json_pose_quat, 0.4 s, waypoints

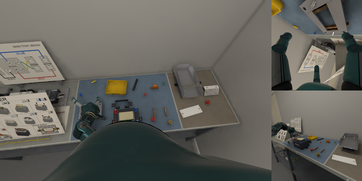R 471 244 977, 69 44 -58, -49 87 8, 148, tips 0 -84 153, 73 42 153, -73 42 152. Base. Camera 104 -11 1688, 51 -8 -86, -16 -99 0
{"arm": {"position": [0.471, 0.244, 0.977], "rotation": [0.433, -0.206, 0.865, 0.149], "gripper": 0.148, "thumb": [0.000, -0.084, 0.153], "index": [0.073, 0.042, 0.153], "middle": [-0.073, 0.042, 0.152]}, "base": [0.000, 0.000, 0.000]}

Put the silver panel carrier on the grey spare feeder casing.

{"arm": {"position": [0.467, 0.244, 0.979], "rotation": [0.435, -0.207, 0.864, 0.148], "index": [0.073, 0.043, 0.152], "middle": [-0.073, 0.043, 0.152]}, "base": [0.029, 0.000, -0.002]}
